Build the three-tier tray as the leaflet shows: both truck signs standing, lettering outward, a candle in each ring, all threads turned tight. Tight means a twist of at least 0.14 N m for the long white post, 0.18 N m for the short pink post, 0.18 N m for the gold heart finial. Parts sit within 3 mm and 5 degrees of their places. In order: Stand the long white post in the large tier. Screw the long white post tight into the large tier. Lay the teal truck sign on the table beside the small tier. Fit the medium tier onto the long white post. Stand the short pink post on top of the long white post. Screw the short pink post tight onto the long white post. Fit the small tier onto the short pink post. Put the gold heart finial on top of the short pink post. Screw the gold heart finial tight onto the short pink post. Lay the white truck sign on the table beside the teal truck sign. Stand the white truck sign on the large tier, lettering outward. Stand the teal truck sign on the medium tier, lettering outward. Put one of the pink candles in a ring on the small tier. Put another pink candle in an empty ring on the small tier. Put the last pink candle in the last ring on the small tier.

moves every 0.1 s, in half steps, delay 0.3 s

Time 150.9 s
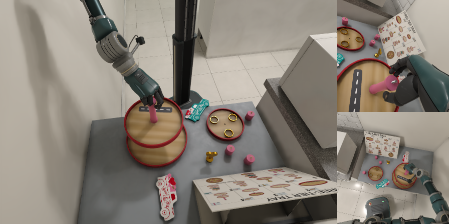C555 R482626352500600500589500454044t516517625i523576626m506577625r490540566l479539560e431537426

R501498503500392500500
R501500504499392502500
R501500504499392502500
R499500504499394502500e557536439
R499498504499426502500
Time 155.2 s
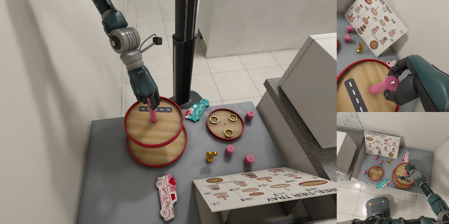C555 R482626352500600500543500410032t515521625i524567626m506569626r490543557l478542552e432528427

R499500502499576502500
R499500502500592500500
R499500504502604501500
R499500504501608503500
R499500504501610503500
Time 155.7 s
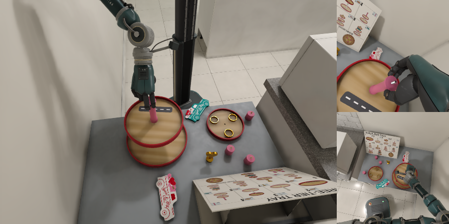C555 R482626352501600499482500402032t515521625i524567626m506569626r490543557l478542552e432536425

R500500506501610503500
R499500508501610503500
R501500509504608501500e552546442
R501500509504608501500t499507498
R502498507504608501500
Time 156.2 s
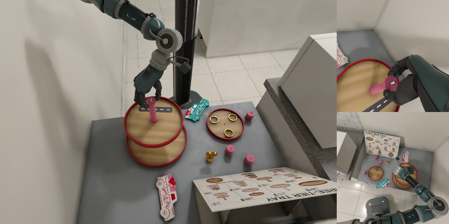C555 R481626352500600499409500459032t516521625i524567626m506568626r490543557l478542552e441552410

R502500507504586501500
R504498508502544501500
R504498508
hold
R502498505502500501500
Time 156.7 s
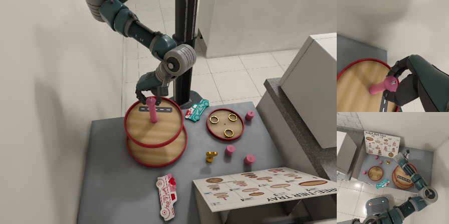C555 R481626352500600500406500534032t516520624i524567626m506568625r490543557l478542552e450559401

hold
hold
R504498506502494501500t499504499i500497499m500498499
R504498506502488501500t500499500i500499500m500499500
R502498505500472500500i500501500m500501500
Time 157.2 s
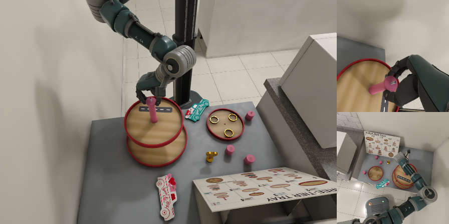C555 R481626352500600500406500535032t516520624i524567626m506567625r490543557l478542552e451560401

R502498505500452500500t500498500i499501500m500502500
R503498503500424500500t500498500i499502500m500503500
R502498501500404500500t500497500i500502500m500503500
R502498501499394502500t500496500i500508499m500507500r500500502l500500502
R501498503499392502500t499499500i500508499r501497504l501497503
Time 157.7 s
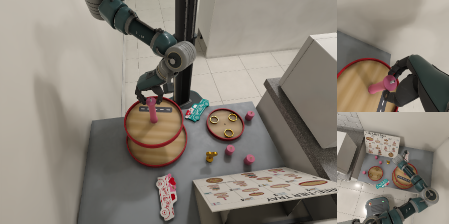C555 R482626352500600500400500492038t516518624i524571626m506570626r490543557l478542552e447557404

R503498503500392500500t499501500i500505499l501498504
R503498503500392500500i500501500r500500502l500499502
R501498503498392499500i500499500r500500502l500500502
R501496503498394499500i500499500r500500502l500500502
R501498503498398499500i500499500r500500502e478450552
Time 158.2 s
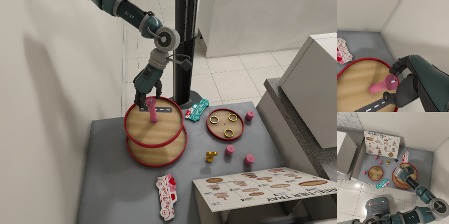C555 R482627352499600501442500419046t515517624i524578625m506576626r490540561l479539556e435545417

R501500503500404500500r500500502l500500502
R500498500499424497500r500500502
R498496499499450497500r500500502
R500498500498466499500r500500502l501500501
R501498503500470500500
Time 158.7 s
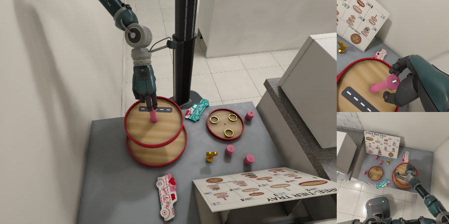C555 R482627353499600500524500403045t515517624i524577625m506577626r490540564l478539558e431533428

R501500503500468500500
R501500503500468500500
R501500503500470500500
R501500503500468500500
R503498503498464499500
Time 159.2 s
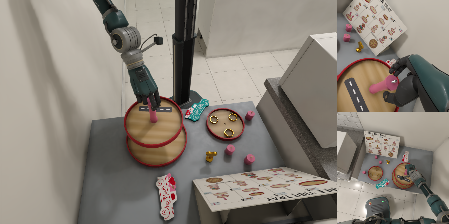C555 R482626352500600500552500414045t515517624i524576625m506577626r490540566l479539559e432528426

R505498504498462499500
R507498505500462500500
R505498504500462500500
R505500504500456500500
R503500503500434500500
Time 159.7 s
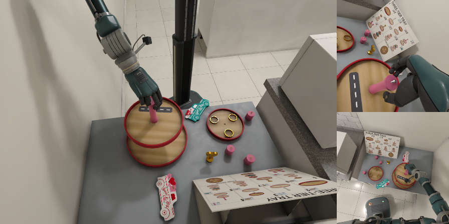C555 R482626352500600500575500434045t515517624i524576625m506577626r490540566l479539559e431532427

R503498503499410502500
R502498501500396500500
R502498501500394500500
R501500503500392500500
R501500504499392502500
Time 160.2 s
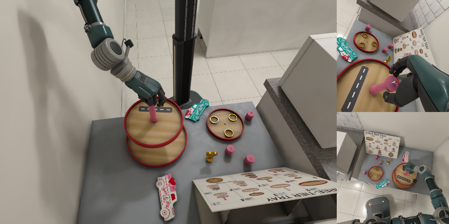C555 R482626352500600500600499493045t515517624i524576625m506577626r490540566l479539559e434543420

R501500504499392502500
R499498504499398502500e557536439
R499498504501434503500
hold
R498502506499496504500
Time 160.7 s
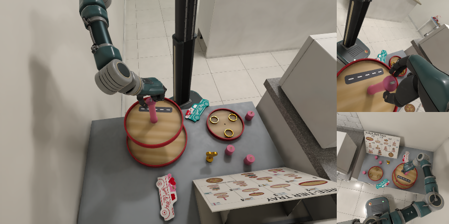C555 R483626352502600500564499577045t515517624i524576625m506577626r490540566l479539559e446555404

hold
hold
R501498503t500502500i500497500m500497500
Rt500505500i500495500m500495500
Ri500495500m500495500
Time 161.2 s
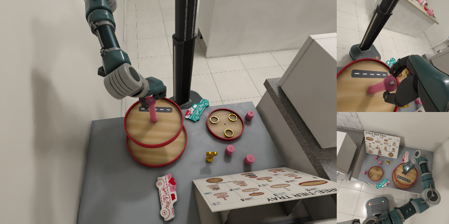C555 R482626352501600500555500584045t515517624i524576625m506577626r490540566l479539559e448555403

Rt500500501i500495500m500495500
Rt500498500i500495500m500494500
Ri500495500m500495500
Ri500495500m500494500
Ri499500500m500494500
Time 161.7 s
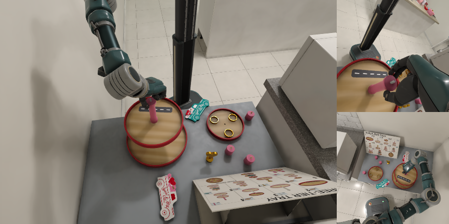C555 R482626352500600500555500584036t515518625i524569625m506569626r490540566l479539559e448555403

Rt500503500i500499500m500499499
Rt501508499i500497499m500498498r500500498l500500499
R499500502500504500500i500496499r500500497l500500497
R499500504500526500500t500505500m500497499
R499498504500550500500r500500497l500500497
R498498506500576500500m500496499r500500497
R499500504498596499500t502506499l500501498
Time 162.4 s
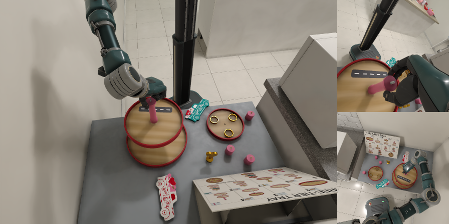C555 R483626352500600500557499582033t515519624i524567626m506566625r490540564l479539558e447555403

R499498504498604499500t502507499i499496499r500501497l500501498
R499498504498606499500
R501498504501606498500m500495498l500501498
R499498504501604498500r499501498
R499498504500592500500e477460547
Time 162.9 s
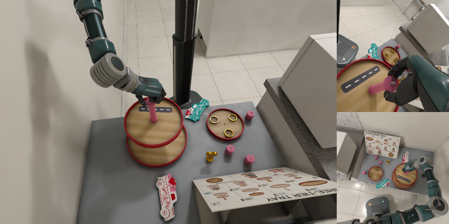C555 R482626352500600500598500521032t514520624i524567625m506567626r490541560l478540554e436545416

R498500506498580499500
R501500504498572499500
R500500506500556500500
R502500507500542500500
R500500506500534500500
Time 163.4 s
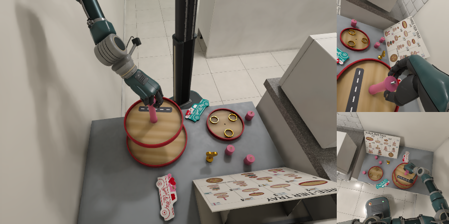C555 R482626352500600499582500443032t514520624i524567625m506567625r490542558l478541553e431534427

R502500507500532500500
R504500508500530500500
R504500508500530500500
R502500507502536501500
R502500507500546500500
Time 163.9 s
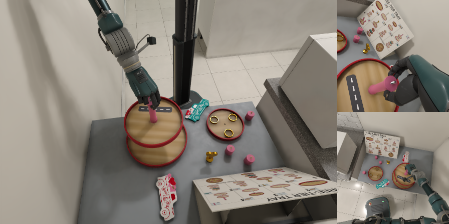C555 R482626352500600499557500418032t515520624i524567625m506567625r490542558l478541553e432527426

R502500507500554500500
R502500507500556500500
R502500505500568500500
R501500504499588502500
R501500504499602502500
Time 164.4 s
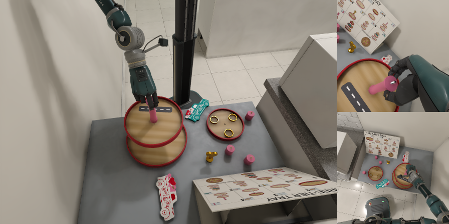C555 R482626352500600500522500403032t515520624i524567625m506567625r490542558l478541553e431532428

R502500505500606500500
R502498505500606500500
R502498507502606501500
R504498508502580501500t503506499
R504500508502540501500
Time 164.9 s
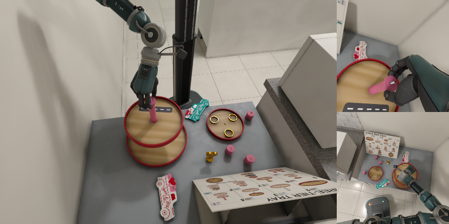C555 R481626352500600499445499417032t514520624i524567625m507568626r490542558l478541553e435545417

Rm499495499
hold
hold
Rm500492498
Rt501510498i499493498m500489496
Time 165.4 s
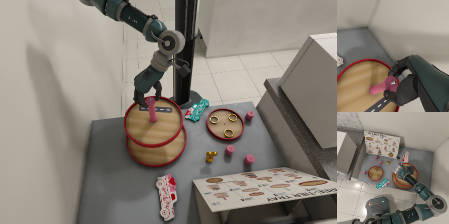C555 R481626352500600500414500450032t516521624i524567625m506569626r490542558l478541553e440551411

Rt502518496i498489497m500486495
R507500505500508500500t502523494i498487496m500484494
R505500504500526500500r500501499l500500499
R504502506500544500500t502522494
R504502506501562498500i498489497r500501498l500501499
R506504506501572498500t504520495m499485494
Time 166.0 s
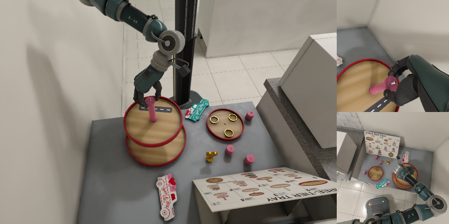C555 R481626352499600500411499454030t515522624i524566625m506568626r490542558l478541552e441552410

R507504509503576499500t505519495i498490497m499486495
R507504511502562501500t506518496m499488496
R507504511502534501500t507517497i498491498m500487496
Rm500486495
R506504508t507516497i498492498
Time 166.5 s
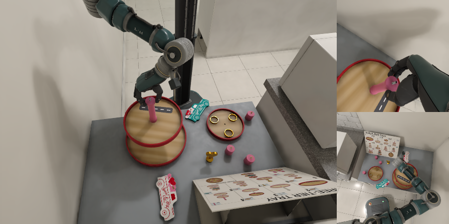C555 R481626352500600500400500508030t512522624i524565625m506568626r490543556l478542551e448560403

Rt506515496m499487495
Rt503509499i499495499m499493498
Rt500501500i500499500m500499500
Rt499499500i500501500m500501500
Rt499498500i500501500m500501500
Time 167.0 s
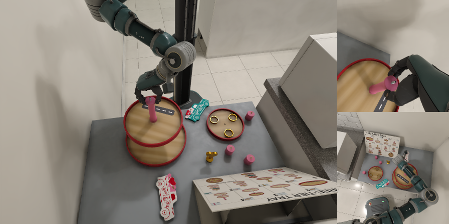C555 R481626353499600500401499517031t514522624i524567626m506568626r490543556l478542551e449560403

Rt499497500i499501500m500501500
Rt500497500i499501499m500502499
Rt501493500i499508499m500509499r500499502l500499501
Rt501495500i499509499m500509498r500500504l501497503
Rt501498500i499508499m500506499r500499504l500499503
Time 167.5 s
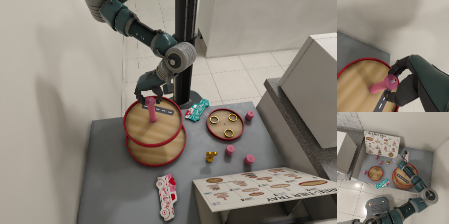C555 R481627353499600501401499517038t513519624i524572626m507572626r490543556l478542551e449560403

Ri500502500m500501500r500498506l501499505
R499492502i500499500m500498500r500498505l501499504
R499478502r500500503l500500503
R501464503i500498500m500499500r500500502l500500502
R501456504r500500502l500500502
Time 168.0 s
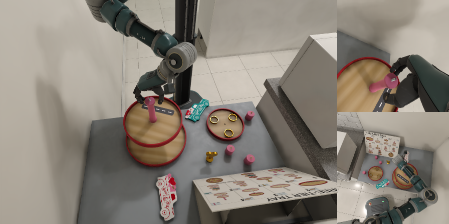C555 R482627353499600501401499517050t515515624i524580625m507579625r490541563l478540557e449560403

R501460504
hold
R501494503
Rl501500500
R501498503
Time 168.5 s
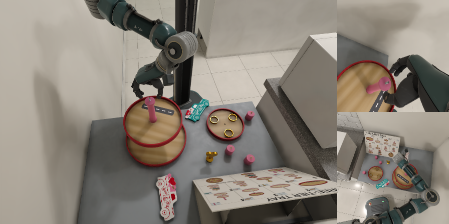C555 R481618353499600501401499517048t515515624i524578625m507579625r490541566l478539559e448558403

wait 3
R503498503
hold
R501498503
hold
hold
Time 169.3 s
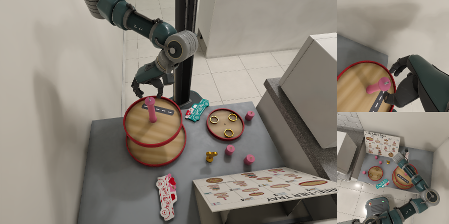C555 R482618353499600501401499517048t515515624i524578625m507579625r490541566l479539559e448558403

Rt500498500i500504501m500501500r500499501
Rt500490501i499512502m499508501r500496510l500499504
Rt500480501i498518501m499517501r499505535l501499523
Rt501477499i498522498m498523500r497538553l497520545
Rt501483497m498520499r498564543l491554541
Ri499509498l491559521
Rt500496499r500532502l496544498
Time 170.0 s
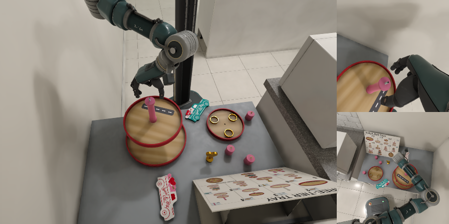C555 R482618353499600501401499517085t515497625i522597626m505595626r489546603l480539585e448558403

Rm500501500r500514498l501517494
Rl501508496
Rr500503499
R495498509
R482498521
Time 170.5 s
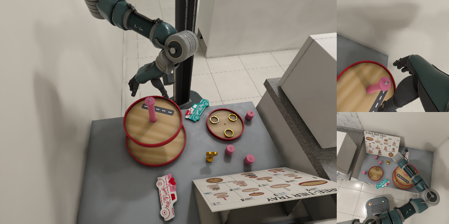C555 R482618353499600501401499517096t515488623i521606624m504606625r488606622l473600605e448558403

R466500537
R453502551
R441504560
R433504566500498500500
R430506569500496500500
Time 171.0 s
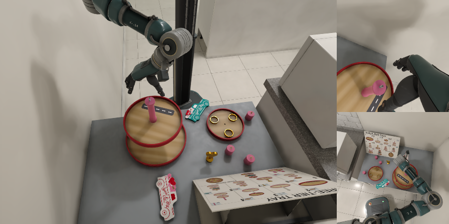C555 R475618359499600500401499517096t515488623i521606624m504606625r488607622l472604603e442553408

R427510570500494500500e462430567
R430510560e469440563
R439506542500500500500e481454548
R449496525500504500500
R462484512502506501500
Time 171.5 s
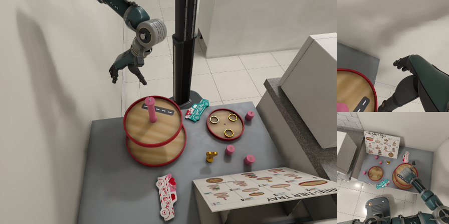C555 R457621375499600500401499514096t515488623i521606624m504606625r488607622l472604603e432536425

R477478507
R490484503500502500500
hold
hold
hold
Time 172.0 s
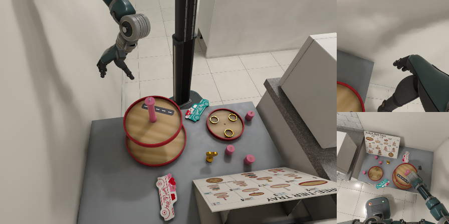C555 R448618379500600500401500517096t515488623i521606624m504606625r488607622l472604603e430530431

hold
hold
R504500501
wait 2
R501500503
hold
B500500499
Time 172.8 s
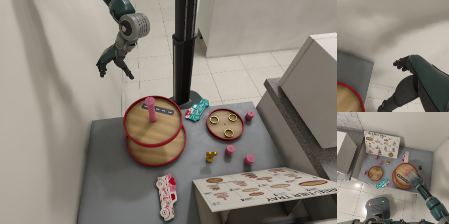C555 R448618379500600500401500517096t515488623i521606624m504606625r488607622l472604603e430530431

B498500492
B494501478
B489503460
B485504445
B483505434
B482505429
B481506429
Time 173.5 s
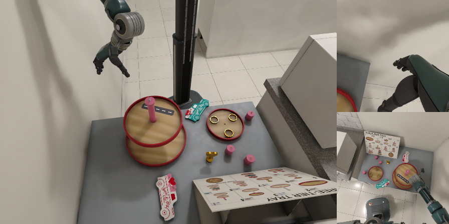C555 R439618388500600501403499525096t515488623i521606624m504606625r488607622l472604603e423530446

B482505435
B485505444
B489503457
B494502473
hold
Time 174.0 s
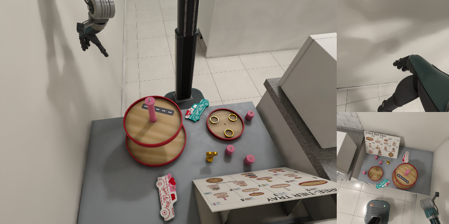C555 R414618425500600500412500547096t515488623i521606624m504606625r488607622l472604603e412530484

hold
hold
hold
hold
hold
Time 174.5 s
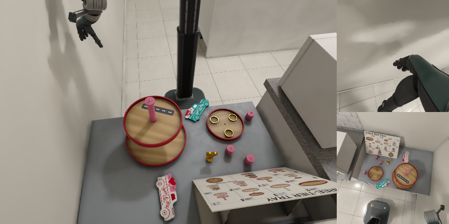C555 R409618435500600500415500553096t515488623i521606624m504606625r488607622l472604603e412530491

hold
hold
hold
R502500501
R502510501e500512500
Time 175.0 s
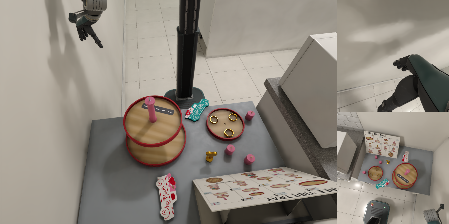C555 R409618436500600500415500553096t515488623i521606624m504606625r488607622l472604603e412530491

R504526501e500528500
R504542501e500542500
R501552503e501548498
R501556503e499552496
R502548501e499546497
R502538501e500540500
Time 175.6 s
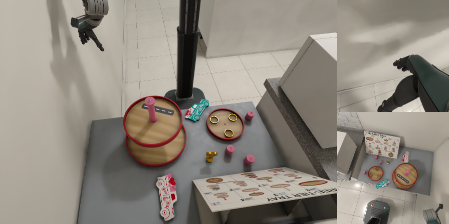C555 R409625436500600500415500553096t515488623i521606624m504606625r488607622l472604603e412537490

R502538501e500538500
R503538503e500540500
R502532501e499536502
R502520501e501530504
hold
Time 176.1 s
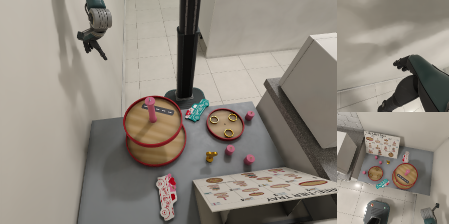C555 R409637436500600500415500553096t515488623i521606624m504606625r488607622l472604603e412549490

hold
hold
hold
hold
R525510496499492496500t500505501i500495501m500494500r500495500l500496502
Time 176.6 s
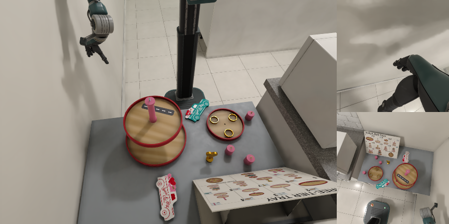C555 R409641436500600500415500553096t515488623i521606624m504606625r488607622l472604603e412552491

R548522489498484493500t500511501i500489501m500489500r500489500l501492504
R574530481499474491500t500512501i500488501m500488500r500489500l501490505
R589534476500468489500t500513500i500488500m500488500r500489500l500490504
R598536473500464489500t500512500i500488500m500488500r500489500l500488502
R603538472500464489500t500512500i500488500m500488500r500489500l500489501
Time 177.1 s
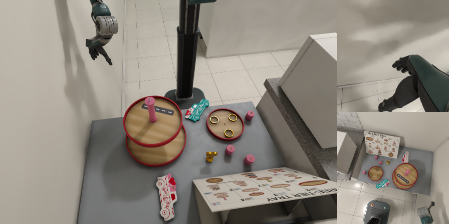C555 R420646433505600500409504541080t515499624i521594625m504595625r488596622l473594608e411555488

R605536473500462489500t500513500i500488500m500488500r500489500l500489500
R605536471498460489500t500511500i500488500m500488500r500488500l500489500
R605534473497458490500t500510500i500488500m500488500r500488500l500489500
R605534473494458492500t500509500i500488500m500488500r500488500l500491500
R607532474494458492500t500509500i500494500m500495500r500493500l500496500
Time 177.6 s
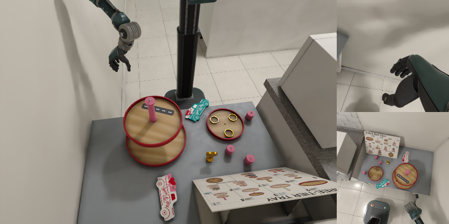C555 R443654426513599503402513512046t515516624i521577626m504578625r488580622l473577609e412568475

R607532474492456493500t500503500i500496500m500495500r500494500l500497500
R607532474491454495500t500503500r500496500
R608532476491454497500t500502499i500497499m500499499
R607530478488454498500t501510498i500494499m500497499e542562447
R607530478486454497500t500501500i500499500m500499500
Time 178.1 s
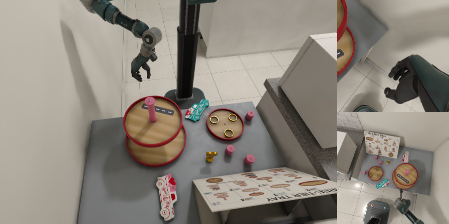C555 R471663418518598504406518472025t515526624i521566626m504566626r488567622l473568609e418586461

R608528476485454499500t500505499i500498500m500498500
R609530479484454503500t499497501i500503500m500501500
R608528480481454506500
R610528481478454507500e568552458
R610528481478456509500e573546455
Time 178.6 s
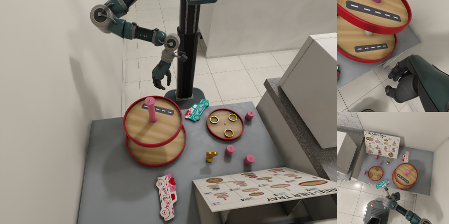C555 R499671411517599500426513434017t515532623i521562625m504564625r488565622l473567609e431604448

R610528483477456511500e578544457
R609526485474458514500e583542463
R611524486473460516500e588540465
R612524488473462518500e596536468
R612526488473466518500e601532472
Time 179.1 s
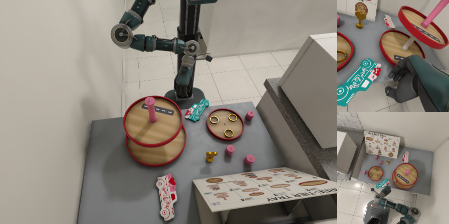C555 R527679405510599487458492410021t515529624i521565625m504565625r488565622l473567609e452617436

R611524492473470518500e605528479
R608522493473472518500e605524486
R596518497477478517500e596518491
R581514498482484515500e584514497
R561510500486488510500e563508501
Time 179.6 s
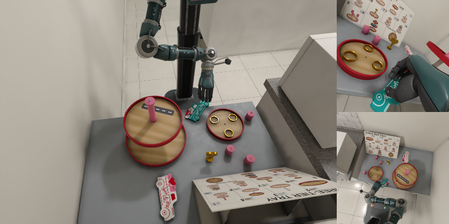C555 R555685401501594465490465407021t515529624i521565625m504565625r488565622l473567609e479625430

R544508501491492507500
R525504500
R509502503499498502500
hold
hold
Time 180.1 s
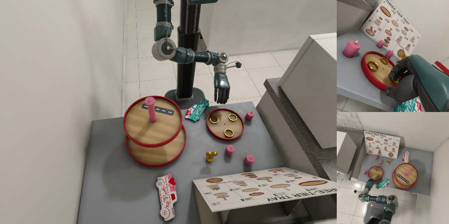C555 R570688400496589455502455411021t515529624i521565625m504565625r488565622l473567609e494627430

hold
hold
R501514490500502500500
R501530479500504500500
R500538475
R501538479
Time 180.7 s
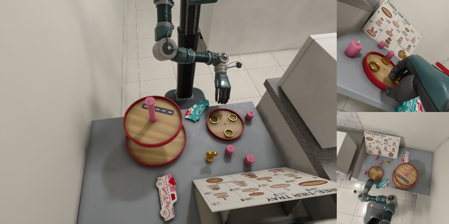C555 R569689399496589455503455411021t515529624i521565625m504565625r488565622l473567609e494627430

R500532483
R500524489
R499512496
hold
hold
